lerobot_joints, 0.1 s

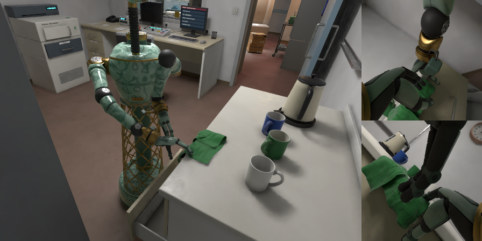R joints 79 -10 67 42 24 -13 -111, 487 188 860, 23 53 -82, 33 75 57, 81, tips 13 -11 103, 18 90 104, 4 91 105. L joints 124 -9 26 138 44 88 -10, 389 144 879, 45 24 -86, -85 -20 -50, 30, tips 13 -18 105, 18 -61 105, 3 -61 105. Torso joints 641. Camera 1094 84 1440, -82 13 -56, 12 99 6
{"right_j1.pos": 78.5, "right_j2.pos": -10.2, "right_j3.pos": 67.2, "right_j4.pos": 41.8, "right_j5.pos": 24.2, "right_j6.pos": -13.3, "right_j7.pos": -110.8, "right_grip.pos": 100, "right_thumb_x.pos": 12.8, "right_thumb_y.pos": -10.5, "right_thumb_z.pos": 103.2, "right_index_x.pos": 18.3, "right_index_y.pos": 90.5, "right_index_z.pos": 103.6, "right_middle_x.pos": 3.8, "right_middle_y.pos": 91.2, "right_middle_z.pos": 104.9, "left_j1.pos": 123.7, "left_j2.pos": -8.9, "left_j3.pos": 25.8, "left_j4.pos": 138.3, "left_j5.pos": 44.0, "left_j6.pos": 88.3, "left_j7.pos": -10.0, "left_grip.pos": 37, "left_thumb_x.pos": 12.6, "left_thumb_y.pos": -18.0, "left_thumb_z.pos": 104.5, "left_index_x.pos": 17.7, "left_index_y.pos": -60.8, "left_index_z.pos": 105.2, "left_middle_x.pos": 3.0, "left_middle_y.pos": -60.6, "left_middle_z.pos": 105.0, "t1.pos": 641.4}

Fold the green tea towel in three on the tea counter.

{"right_j1.pos": 78.8, "right_j2.pos": -10.7, "right_j3.pos": 65.7, "right_j4.pos": 41.3, "right_j5.pos": 24.3, "right_j6.pos": -13.5, "right_j7.pos": -109.6, "right_grip.pos": 92, "right_thumb_x.pos": 12.6, "right_thumb_y.pos": -10.3, "right_thumb_z.pos": 103.3, "right_index_x.pos": 18.3, "right_index_y.pos": 92.4, "right_index_z.pos": 101.6, "right_middle_x.pos": 4.2, "right_middle_y.pos": 79.8, "right_middle_z.pos": 106.8, "left_j1.pos": 127.2, "left_j2.pos": -5.4, "left_j3.pos": 24.1, "left_j4.pos": 139.4, "left_j5.pos": 41.1, "left_j6.pos": 83.9, "left_j7.pos": -11.8, "left_grip.pos": 41, "left_thumb_x.pos": 12.6, "left_thumb_y.pos": -15.9, "left_thumb_z.pos": 104.5, "left_index_x.pos": 17.7, "left_index_y.pos": -62.8, "left_index_z.pos": 105.2, "left_middle_x.pos": 3.0, "left_middle_y.pos": -62.6, "left_middle_z.pos": 105.0, "t1.pos": 641.1}
